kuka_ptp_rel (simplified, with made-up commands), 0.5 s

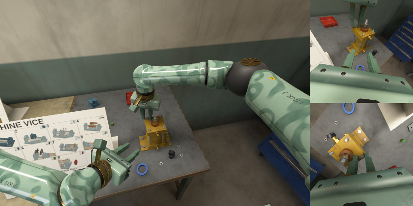R joints 91 17 -100 79 117 -93 115, 511 -68 170, 0 1 -100, 42 91 0, 21. L joints 87 32 -129 136 4 -72 -57, 366 15 174, 62 -62 -49, -70 -71 0, 36. Torso joints 400. Base. Head -13 44. Camera 126 -18 621, 71 -16 -69, -22 -98 0

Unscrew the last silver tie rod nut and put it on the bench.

R: PTP_REL {A1 1.01, A2 -0.26, A3 -1.53, A4 0.16, A5 0.51, A6 1.27, A7 11.32}
R: GRIP(7.2)
L: PTP_REL {A1 -0.02, A2 0.01, A3 0.00, A4 0.05, A5 0.00, A6 -0.07, A7 0.00}
